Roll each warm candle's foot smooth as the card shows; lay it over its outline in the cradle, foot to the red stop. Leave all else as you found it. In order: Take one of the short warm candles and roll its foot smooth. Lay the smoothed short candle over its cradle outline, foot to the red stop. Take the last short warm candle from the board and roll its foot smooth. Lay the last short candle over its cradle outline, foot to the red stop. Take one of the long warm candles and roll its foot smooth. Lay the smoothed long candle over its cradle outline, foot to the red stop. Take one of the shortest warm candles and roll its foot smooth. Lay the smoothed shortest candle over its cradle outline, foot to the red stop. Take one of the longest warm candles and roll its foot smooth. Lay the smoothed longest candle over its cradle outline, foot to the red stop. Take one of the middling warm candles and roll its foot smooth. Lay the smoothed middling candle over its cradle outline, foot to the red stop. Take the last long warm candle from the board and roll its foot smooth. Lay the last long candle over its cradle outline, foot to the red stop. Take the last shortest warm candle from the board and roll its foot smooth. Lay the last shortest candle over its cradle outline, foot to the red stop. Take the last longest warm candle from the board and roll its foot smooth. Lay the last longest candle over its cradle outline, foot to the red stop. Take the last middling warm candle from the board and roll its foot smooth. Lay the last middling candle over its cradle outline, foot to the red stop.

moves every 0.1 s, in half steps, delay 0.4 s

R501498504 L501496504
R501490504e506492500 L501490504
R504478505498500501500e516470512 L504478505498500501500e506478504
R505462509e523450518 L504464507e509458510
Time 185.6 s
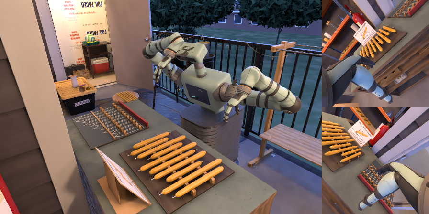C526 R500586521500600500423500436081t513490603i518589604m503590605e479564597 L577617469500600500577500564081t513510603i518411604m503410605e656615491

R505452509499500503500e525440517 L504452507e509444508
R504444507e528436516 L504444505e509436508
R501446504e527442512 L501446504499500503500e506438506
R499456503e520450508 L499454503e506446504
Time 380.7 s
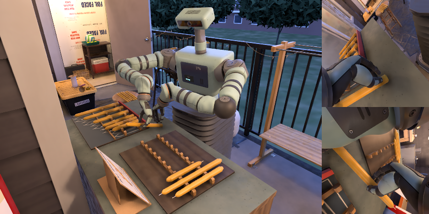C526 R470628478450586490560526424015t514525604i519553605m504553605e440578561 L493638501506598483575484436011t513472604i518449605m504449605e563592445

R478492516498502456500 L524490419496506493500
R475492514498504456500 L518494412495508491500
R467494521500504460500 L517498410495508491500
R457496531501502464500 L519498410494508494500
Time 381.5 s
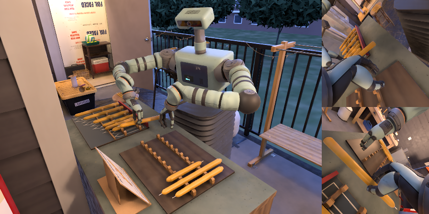C526 R462627483497599491562495422015t513525604i519553605m504553605e434586577 L504632470512597479569477431028t512481604i518440605m504441605e584584439

R397502578500500494500 L519498410493508492500
R398502575502500493500 L519498410493508492500
R405502571502500493500 L519498410494508494500
R414504566501500496500 L519498410494506494500
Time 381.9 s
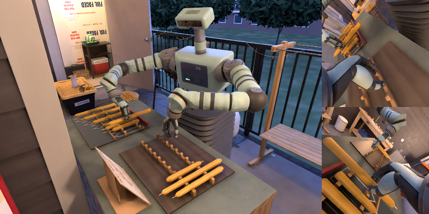C526 R443627497509599490561487422015t513525604i519552605m504553605e432589592 L508632449516596475563471428028t512481604i518440605m504441605e587582439

R427504555501500497500 L518496412493506492500
R441506544503500497500e504516486 L516496419493508492500
R458504533e503522482 L514498439
R474502523e503516484 L509498461497504497500
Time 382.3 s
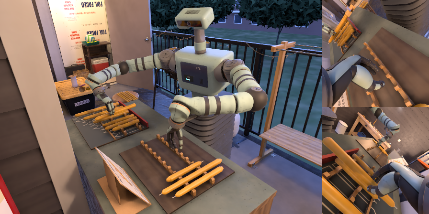C526 R421628513515598489560483422015t513525604i519552605m504553605e432589599 L513632428519594471557465426028t512481604i518440605m504441605e586582439

R489500512 L506496481497502497500
hold
hold
hold
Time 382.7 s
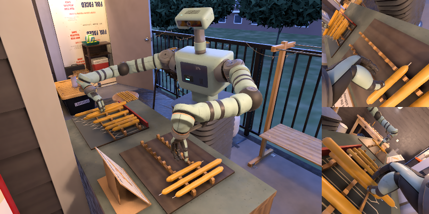C526 R408630523517598490559482422015t513525604i519552605m504553605e433593598 L516632411522592467551460424028t512481604i518440605m504441605e581582439

hold
hold
R501496502 L499498504
R499496504 L497498505
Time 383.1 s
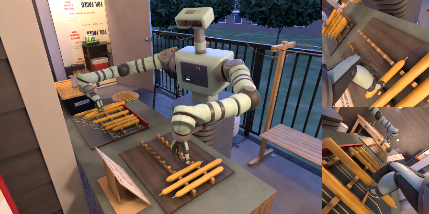C526 R407630523517598491559482422015t513525604i519552605m504553605e433593598 L516632411523591466551459424028t512481604i518440605m504441605e580581439

L499496504
hold
hold
L503498501
R503498501
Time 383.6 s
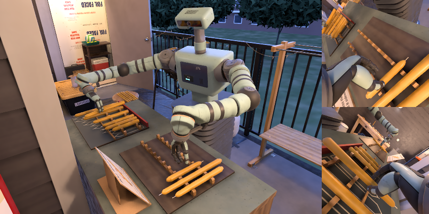C526 R407630523517598491559482422015t513525604i519552605m504553605e433592597 L515632411523591466551459424028t512481604i518440605m504441605e580582439

R503504501499502503500 L504508499
R503512503497504503500 L509520495
R503522503496506506500 L510526492
R503528503494508508500 L510528491
R503526503496506506500 L508522493
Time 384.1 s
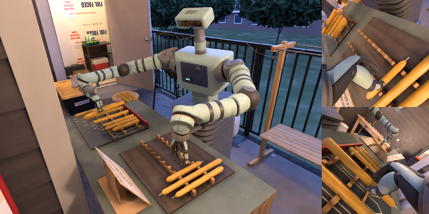C526 R407631523516598490559483421015t513525604i519552605m504553605e433593598 L515633411523591466551459424028t512481604i518440605m504441605e580582439

R503520503 L507512496
R503510501 L504506499
R503504501 L503500501
R503500501
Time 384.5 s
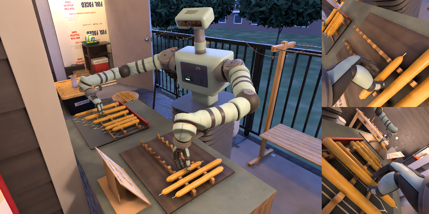C526 R407638524511598486556483419015t513525604i519552605m504553605e434597602 L517639409523591466551459424028t512481604i518440605m504441605e580585440

L503496501
hold
hold
Rt501511497i499493498m500497499 Lt500495500i500505500m500504500
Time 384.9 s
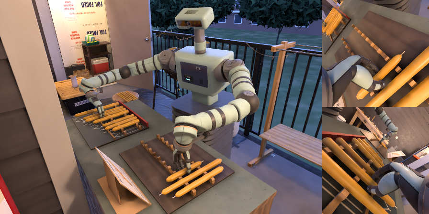C526 R407639524511598486556482419015t513525604i519552605m504553605e434598602 L517640408523591466551459424028t512481604i518440605m504441605e580586440

R503494501t500501500i500499500m500499500 Lm500509500
Rt500499500i500501500m500501500 L503496503t500495500i500505500m500504500
R503492501t500499500i500502500m500502500 L505496503t500496500i500505500m500505500
R501488502t500499500i500502500m500502500 Lt500501500i500502500m500501500
R501484504t500498500i500503500m500503500 Lt501493498i500505498m500503499
R502474506t500497500m500503500 L503496503t502485495i499508497m500505498
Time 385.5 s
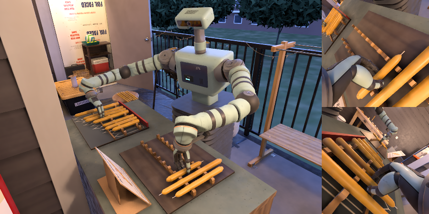C526 R407639524511598486556482419018t513523605i519553605m504554606e434598602 L517640409523591466551459424019t513477604i518445605m504446605e580586440

R502464506501502502500t500498500 Lt502479493i499511496m500506497
R507462502503506501500i499501500 L503486503t502481493m500506497
R517464494504512501500i499501500 L503476501i500512496m500507497
R536468482510524499500 L501464504501498502500
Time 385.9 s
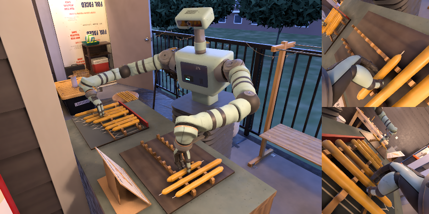C526 R407635524511598486556483419023t513521605i519557605m504557606e434596603 L518640409523591466551459424016t513475604i517447605m503447605e581586440

R551474475514534498500 L499456511501492504500
R560476470516538499500 L489462531501478510500
R563474467518540498500 L477472552502462518500
R563474467518542496500 L471480566502450527500
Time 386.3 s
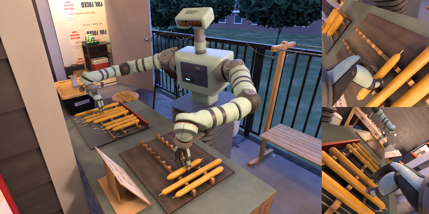C526 R412628522509599491544488411025t513521605i518558605m504558606e433592606 L518634409523592467553460425015t513474604i518447605m503447605e581584439

R563476467518542498500 L465486574502442531500
R563478467520542498500 L465488579504438530500
R563480467520544496500 L465488581504438530500
R562482465518544496500 L463488581504440530500
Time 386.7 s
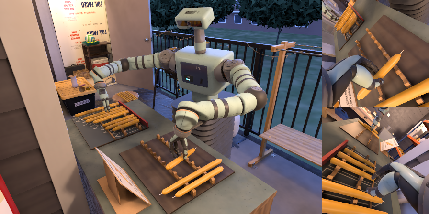C526 R425623515509600503514502401025t513521605i518558605m504558606e433585608 L512629421518595474579470446015t513474604i518447605m503447605e589581438

R560484466518542498500 L463488581504440532500
R561486468518542498500 L464488583504440532500
R563486467518542498500 L464488583504440530500
R561486468518544498500 L463486581504440530500
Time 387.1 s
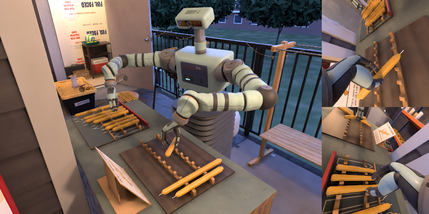C526 R437620508512598513486515402025t513521605i518558605m504558606e431577599 L504627437508598480598488483015t513474604i518447605m503447605e596581438

R561488468518542498500 L465488579504442530500
R559490468518540498500 L467492572502452527500
R555492469516536497500 L470496564502464520500
R549498469510524499500 L475500559502472514500t501482494
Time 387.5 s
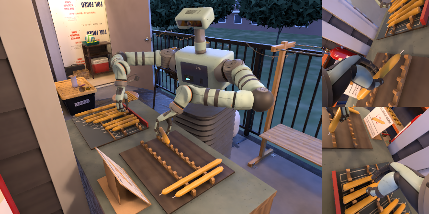C526 R453617500520595523452530418025t513521605i518558605m504558606e433570583 L494625457492598482593514534015t513474604i518447605m503447605e589584439

R543504469504512499500 L478502555502478512500
R537506471502504499500 L477504554501480510500
R530508476500502500500 L478504549501480510500
R522506482 L481502540501484508500
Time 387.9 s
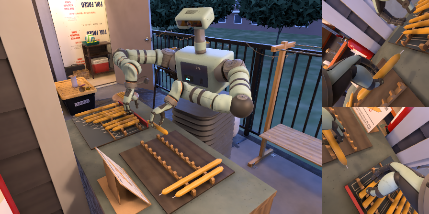C526 R464617492527592528436539434025t513521605i518558605m504558606e438563567 L487625470483596480578526557015t513475604i518447605m503447605e571591442

R515504489 L488500529499490504500
R509500495 L497498516499494503500
L502498506
hold
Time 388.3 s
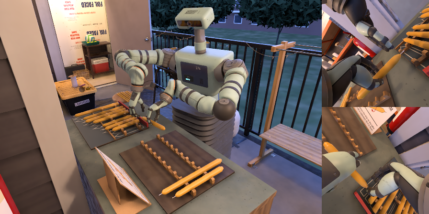C526 R470619488527592528435539435025t513521605i518558605m504558606e442563559 L483626479479595479569530566015t513475604i518447605m503447605e558597449

hold
hold
L501496502
hold
hold
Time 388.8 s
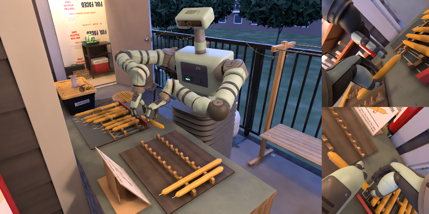C526 R470619487528592528435539435025t513521605i518558605m504558606e443564558 L482626481479595478567531568015t513475604i518447605m503447605e556598450

R501498502
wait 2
R506506506t500498500i500502500m500502500
R511516509501498502500
R511522509i500502500
R509524510
R509518508
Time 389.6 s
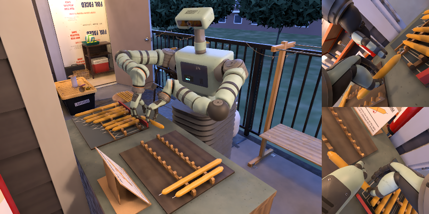C526 R471621487527592528435539435026t512520605i518559605m503559606e442564558 L482626481479595478567531568015t513475604i518447605m503447605e556598450

R506510504
hold
hold
hold
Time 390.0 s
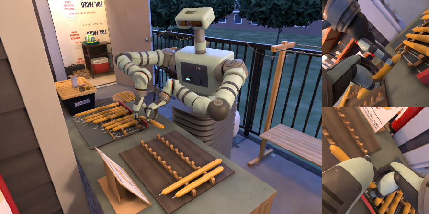C526 R473626489527592528435539434028t512519605i518560605m503560606e442567558 L482626481479595478567531568015t513475604i518447605m503447605e556598450

R503498503t500506500i500495500m500494500
hold
Rt500506500i500494500m500494500
R501496502t500505500i500494500m500494500
Rt500501500i500498500m500499500
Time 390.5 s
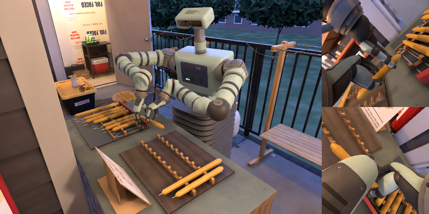C526 R473626489527592528435539434023t512521605i518558605m503557606e442567558 L482626481479595478567531568015t513475604i518447605m503447605e556598450

Rt501508497i500495498m500497498
Rt502516494i500491496m500495497
Rt502521492i499488495m500493496
Rm500494497
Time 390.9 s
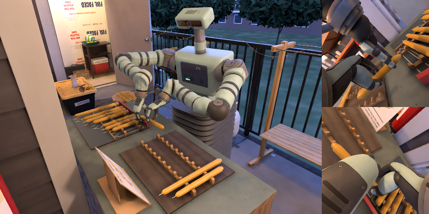C526 R473626489527592528435539434017t513524605i518554606m503553606e442567558 L482626481479595478567531568015t512475604i518448605m503447605e556598450

hold
Rm501494498 Lt501486496i499509497m501506498
L503498501t500495499i500503499m500502499
L506496500t500501500i500499500m500499500
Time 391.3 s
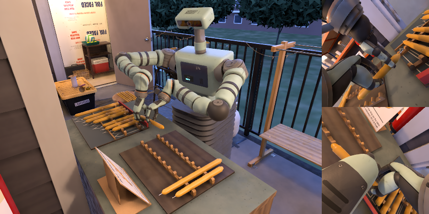C526 R473626489527592528435539434014t513526604i517553605m503553605e442567558 L482626481479595478567531568015t513475604i518447605m503447605e556598450

L511492496t500501500i500499500m500498500
L515490493t499502500i500498500m500498500
L523484486t499502500i500498500m500497500
L532476481t500504500i500496500m500496500
L537474479i500496500m500496500
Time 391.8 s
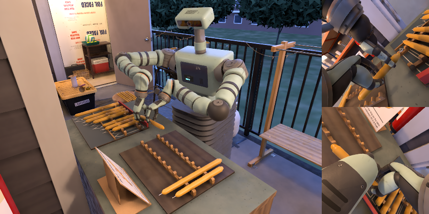C526 R473626489527592528435539434014t513526604i517553605m504553605e442567558 L483626480479595478567531568018t513477604i518446605m503446605e557598450

R504496499 L537474478
L532478481499506498500
L526482489500514494500
L518488496499524490500
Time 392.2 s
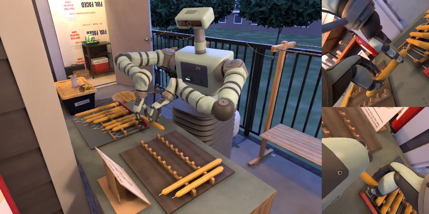C526 R473626489527592528435539434014t513526604i517553605m504553605e442567558 L488623477479595478567531568024t513479604i518443605m503442605e563596446

R501498502500498500500 L509494503498532488500
R501496502499490503500 L504498507498536488500e532486490
R498494501498478507500 L503500510498538488500
R496492501495462512500 L504500511498540486500
